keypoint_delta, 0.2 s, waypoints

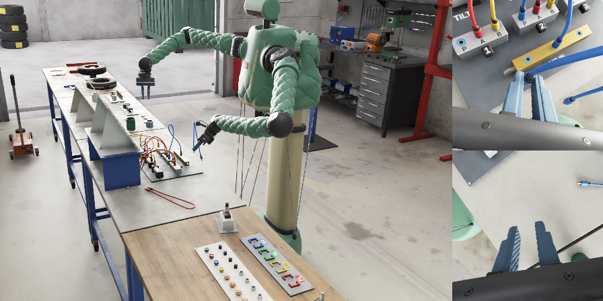R -482 771 2701, 2 94 -33, -100 0 -8, 21. L -149 934 2285, -61 78 15, 25 0 97, 12. Base. Camera 1866, 1 38 92, 100 -2 0

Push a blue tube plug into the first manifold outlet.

R500500500 L467527517490498479498498502 B500500500
